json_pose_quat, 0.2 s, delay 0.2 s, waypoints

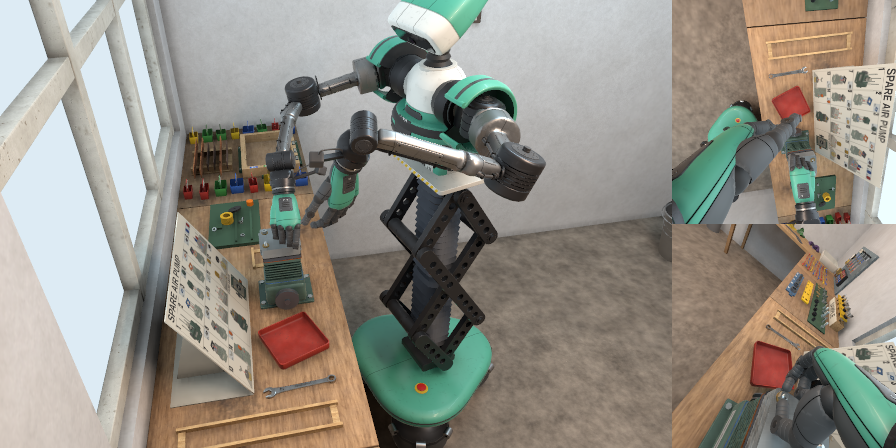R 488 112 190, 0 0 -100, 29 96 0, 3, tips 17 33 106, 18 58 108, 7 43 73, -10 40 65, -21 39 58. L 501 302 450, 32 -85 -41, 8 -41 91, 10, tips 69 -88 87, 29 -109 120, 5 -116 127, -18 -110 121, -41 -93 104. Base. Camera 838 1257 1057, -31 -77 -56, -91 40 -4
{"right": {"position": [0.488, 0.112, 0.190], "rotation": [0.001, 0.146, 0.989, 0.000], "gripper": 0.003, "thumb": [0.017, 0.033, 0.106], "index": [0.018, 0.058, 0.108], "middle": [0.007, 0.043, 0.073], "ring": [-0.010, 0.040, 0.065], "little": [-0.021, 0.039, 0.058]}, "left": {"position": [0.501, 0.302, 0.450], "rotation": [0.529, 0.832, 0.122, 0.116], "gripper": 0.010, "thumb": [0.069, -0.088, 0.087], "index": [0.029, -0.109, 0.120], "middle": [0.005, -0.116, 0.127], "ring": [-0.018, -0.110, 0.121], "little": [-0.041, -0.093, 0.104]}, "base": [0.000, 0.000, 0.000]}

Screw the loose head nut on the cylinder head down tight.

{"right": {"position": [0.487, 0.111, 0.190], "rotation": [0.002, 0.537, 0.844, 0.001], "gripper": 0.000, "thumb": [0.020, 0.052, 0.095], "index": [0.022, 0.039, 0.095], "middle": [0.007, 0.043, 0.066], "ring": [-0.009, 0.040, 0.058], "little": [-0.021, 0.039, 0.054]}, "left": {"position": [0.500, 0.301, 0.450], "rotation": [0.531, 0.830, 0.125, 0.117], "thumb": [0.068, -0.087, 0.087], "index": [0.029, -0.110, 0.120], "middle": [0.005, -0.117, 0.127], "little": [-0.041, -0.093, 0.105]}, "base": [0.000, 0.000, -0.001]}
